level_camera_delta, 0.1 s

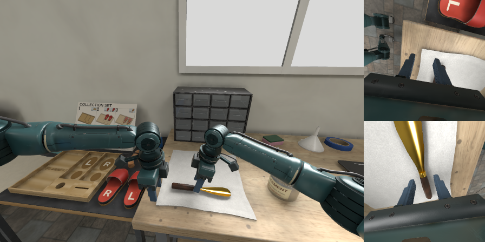R 56 420 391, -24 97 4, -13 1 -99, 42. L -84 393 336, 1 100 7, 13 -7 99, 42. Base. Camera 465, 0 40 91, 100 0 0

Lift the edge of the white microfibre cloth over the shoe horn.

R537492475502500490500 L518517497 B500500500
